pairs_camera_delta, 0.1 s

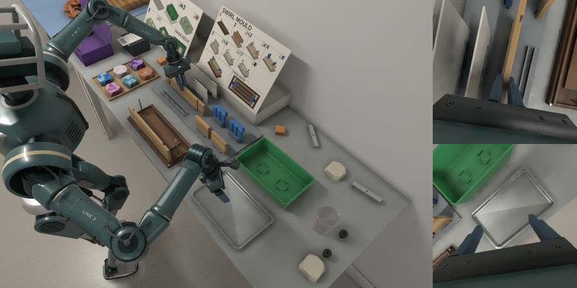R 21 142 1080, 33 52 79, 18 79 -59, 98. L -155 -265 1474, 22 78 58, -78 50 -38, 12. Base. Camera 1087, 1 -60 -80

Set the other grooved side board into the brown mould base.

R: position x=+0 y=+0 z=+0 | L: position x=+0 y=-2 z=-3 grip=-12 | base forward=+0 left=+0 turn_left=+0.0
